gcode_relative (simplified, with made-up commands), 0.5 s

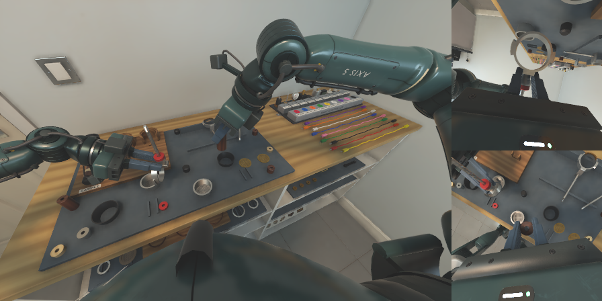R 404 -39 227, 28 40 -87, 83 -55 1, 23. L 401 132 151, 0 -90 -43, 100 0 1, 20. Base. Camera 111 -12 458, 71 -10 -70, -14 -99 0

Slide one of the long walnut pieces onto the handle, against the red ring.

T1 G91 G1 X-13.6 Y83.3 Z77.7 A-0.3 B-0.4 C0.4 S0.0
T2 G91 G1 X0.0 Y0.0 Z0.0 A0.0 B0.0 C0.0 S0.0
